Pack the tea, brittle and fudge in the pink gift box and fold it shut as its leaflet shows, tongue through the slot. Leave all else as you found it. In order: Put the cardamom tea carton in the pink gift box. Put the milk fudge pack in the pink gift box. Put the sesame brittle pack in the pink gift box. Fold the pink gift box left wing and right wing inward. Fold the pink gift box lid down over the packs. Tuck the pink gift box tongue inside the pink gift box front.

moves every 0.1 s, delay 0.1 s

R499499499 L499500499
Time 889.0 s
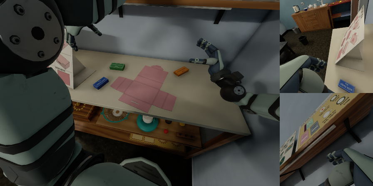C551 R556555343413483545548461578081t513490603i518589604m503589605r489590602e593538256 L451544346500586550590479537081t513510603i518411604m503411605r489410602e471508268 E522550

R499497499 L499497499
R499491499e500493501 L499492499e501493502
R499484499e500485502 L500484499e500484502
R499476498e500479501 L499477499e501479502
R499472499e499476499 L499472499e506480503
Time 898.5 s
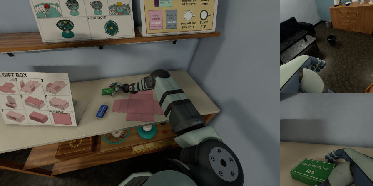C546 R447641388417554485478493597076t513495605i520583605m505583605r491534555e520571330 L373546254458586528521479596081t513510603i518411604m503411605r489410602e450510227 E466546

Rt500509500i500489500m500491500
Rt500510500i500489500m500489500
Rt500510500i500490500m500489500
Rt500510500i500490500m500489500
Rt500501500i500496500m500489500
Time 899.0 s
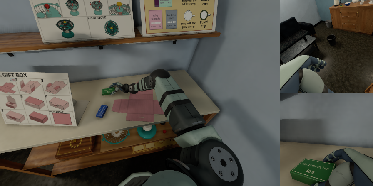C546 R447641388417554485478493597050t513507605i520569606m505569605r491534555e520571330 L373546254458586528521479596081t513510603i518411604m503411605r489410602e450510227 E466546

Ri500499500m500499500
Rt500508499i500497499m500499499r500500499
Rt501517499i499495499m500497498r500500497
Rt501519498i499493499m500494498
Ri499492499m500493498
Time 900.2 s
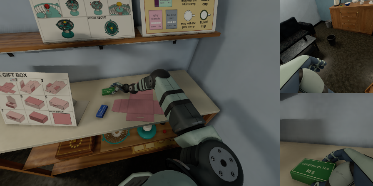C546 R447641388417554485478493597047t513508605i520567605m506567605r491534550e520570330 L373546254458586528521479596081t513510603i518411604m503411605r489410602e450510227 E466546

hold
Rr500501498
hold
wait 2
Li501500500r500513501
Li502500500m501500500r500537494
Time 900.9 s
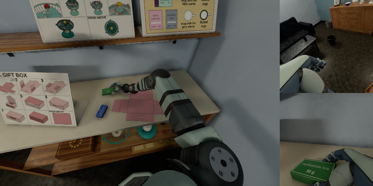C546 R447641388417554485478493597047t513508605i520567605m506567605r491536547e520570330 L373546254458586528521479596081t513510603i518411604m503411605r489413603e450510227 E466546

Lm502500500r502553471
Lr502541456
Lr502520464
hold
Lr500501494
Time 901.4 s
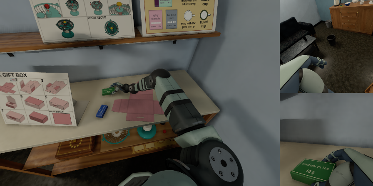C546 R447641388417554485478493597047t513508605i520567605m506567605r491536547e520570330 L373546254458586528521479596081t513511603i520411604m505411605r491467560e450510227 E466546

R500497499 L500501500t500499500i500504501m500501500r500499495
R501484498 L500510516498504502500t500496501i500507501m500504500e501503509
R504468497 L501523535495509505500t500493501i500507501m500508500e501507517
R518468491500502500500 L507532546493513507500t500492501i500505500m500510500e499508518
R534483483500504499500 L513534546494514506500t500493500i500505500m500505500e495507516
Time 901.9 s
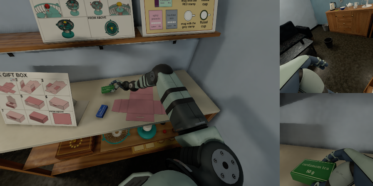C546 R450632386417554486479493597047t513508605i520567605m506567605r491536547e523560329 L374554266456586527532486594073t513504604i520419606m505418605r491466555e451511231 E466546

R547493477500506500500 L520535543495516506500i500501500m500501500
R552497475500506500500 L525535539497517505500t500493501i500503500m500503500
R554499474500506500500 L529536537498518504500t500499500i501500500m500501500
R554499473500506500500e529487497 L531536535499518503500i500501500m500502500e497505509
R553500474500506500500t503518498r500501500 L533536532500518503500m500501500e490506509
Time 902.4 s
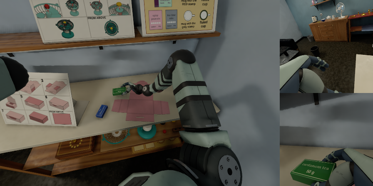C546 R476630374416554496490493599047t513508605i520567605m506567605r491536547e538549327 L387573288458584535559496581064t513498605i520422605m505421605r491466555e450514235 E466546

R553500474500506500500 L534536531500519503500e491507510
R553499474500506500500 L534535528501519503500e494507512
R553499474500506500500 L535534527502519502500e493509514
R554499473500506500500 L534534526503520502500e495510515
R551500474500505501500 L532533524503520502500e497512517
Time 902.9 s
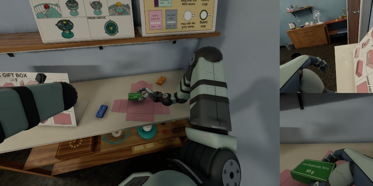C546 R504630361417555506502493600047t514508605i520567605m506566605r491537547e558546323 L406592304468581549583499556065t513499604i520422605m505422605r491466555e446518242 E466546

R535499482500504501500 L532533523503519502500e495514519
R514500492t500518498m499492499 L531533523504519501500e497516520
L527532523504519502500e502516519
R498499499 L526531522504519502500e498520521
L526530520505519502500e491523522
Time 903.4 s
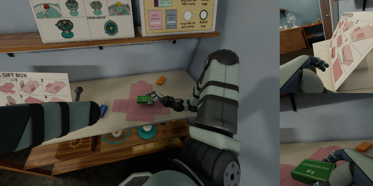C546 R513630357416554509506493600047t513508605i520567605m505566605r491537547e565548321 L422609317485577562597500524065t513499604i520422605m505422605r491466555e446526252 E466546

L525530520506519502500e488526523
L522529520506519502500e487529522
L520528520506519503500e489530520
L518528520506518503500e488531519
L517527519507518503500e484533517
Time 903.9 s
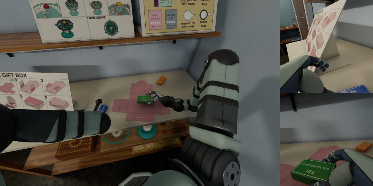C546 R513630356416554509506493600047t513508605i520567605m505567605r491537547e565547321 L434624329504570571599504490065t513499604i520422605m505422605r491466555e440541263 E466546

L512518513505512502500e486525511
L504507504503505501500
hold
hold
hold
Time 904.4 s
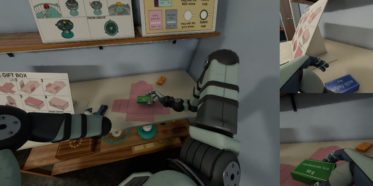C546 R513630357416554509506493600047t513508605i520567605m505567605r491537547e565548322 L438629332511567574598506479065t513499604i520422605m505422605r491466555e436547266 E466546

hold
hold
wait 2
R502510498500502500500
R503520497500503500500
R503521497500503500500t500518498m500491498
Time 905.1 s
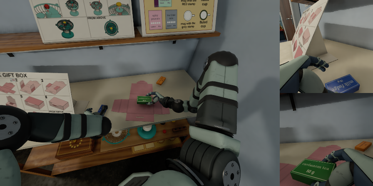C546 R514635356417554510508493599047t513508605i520567605m505567605r491537547e567552323 L438629332511567574598506479065t513499604i520422605m505422605r491466555e437547266 E466546

R501516498t500514498i499493499m500493498
R500508498t500505500i500498500m500498500
Rt501500500i500501500m500501500 L499499498
Rt501500500
Rt501500500i500501500m500501500
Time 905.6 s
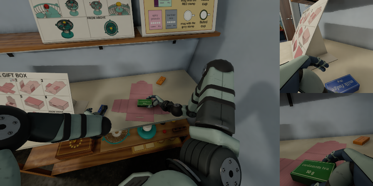C546 R514639356417554512509493599050t513506604i520569605m505568606r491537547e569557324 L438629332511567574598506479065t513499604i520422605m505422605r491466555e436547265 E466546

Rt500499500i500501500m500501500
Rt500497500i500503500m500503500
Rt500494500i500507500m500508500r500499502
Rt500496500i500506500m500507500r500498505
Rt500499500r500498505
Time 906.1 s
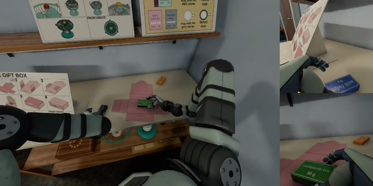C546 R514639356417554512509493599061t513501605i520575606m505575606r491535549e569557324 L438629332511567574598506479065t513499604i520422605m505422605r491466555e436547265 E466546

Rt500502500r500498506
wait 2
Rr500500501
hold
R500497499r500500501 L500501499
R502483499 L500509505e496513505
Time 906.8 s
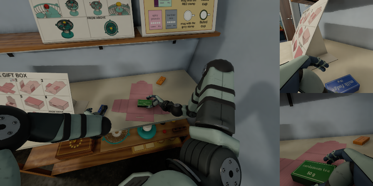C546 R514639356417554512509493599061t513503604i520576605m505576606r491534555e569557324 L438629332511567574598506479065t513499604i520422605m505422605r491466555e436547265 E466546

R505468499t500498500i500502500m500502500 L500517510500499500500e493524509
R506465503502497496500t500496500i500504500m500504500 L499520510500498499500e495526509
R506474509504495491500 L499518506e495523507
R506482514506493487500 L500516504e493522505
R505488517507492486500 L500514502t500497500i500501500m500502500e495518504
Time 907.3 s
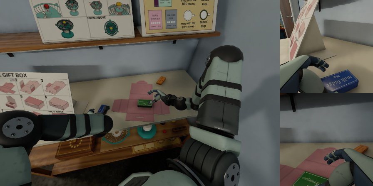C546 R517626359421560510504489599068t513499604i520579606m505579606r491533556e560539318 L438638337510567574598506481065t513499604i520422605m505422605r491466555e433559269 E466546

R505491518507492485500 L500508501t500494500i500505500m500505500e499511503
R505492518507492485500 L500502500t500491500i500508500m500508500
R506493518507491485500 L501500498500500500500t500489500i500510500m500511500
R506494519507491484500 Lt500489500i500511500m500512500
R506494519507491484500 Lt500489500i500511500m499512500
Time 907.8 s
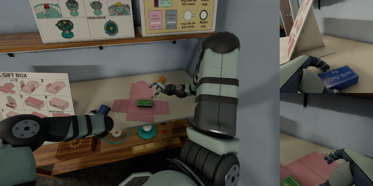C546 R520623369439579507484479596068t513499604i520579606m505580606r491533556e550533316 L438641337510567574598506481046t513489604i520431605m506430605r491466555e433561270 E466546

R506495518507492485500 Lt500490500i500511500m499512500
R507496519507492485500 L500501499t500500499i500501500m499502500
R508497519507492485500 Lt501493499i500503499m499502499r500500499
R508498519507492485500 Lt501485497i499506498m499504498r500500497
R508498519507491484500 Lt501483497i499508498m499506498
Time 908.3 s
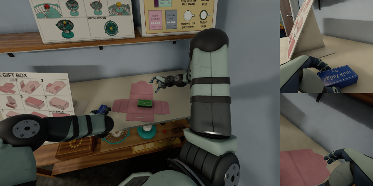C546 R525622379462592510463475589068t513499604i520579606m505580606r491533556e542532317 L438641338510567574598506481037t513486604i520436606m506436605r491466555e433561270 E466546

R508499519506491484500 Lt501482496i499510498m499509498
R509500520507492485500 Li499511498r500500498
R510500520507492485500 Lt501484497r500500498
R510501520507491485500 Lr500500498
R511502520507491484500
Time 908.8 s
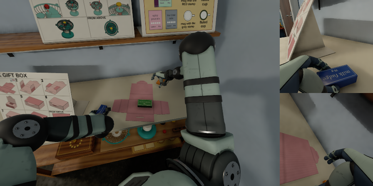C546 R531622390486598516442479579068t513499604i520579606m505580606r491533556e537536319 L438641337510567574598506481035t513484604i520436605m506436605r491466551e433561270 E466546

R511503520507492485500 Lr500499498
R511503521507492485500
R512505521507492485500
R513505521507491485500 Lr500499498
R513506521507491484500
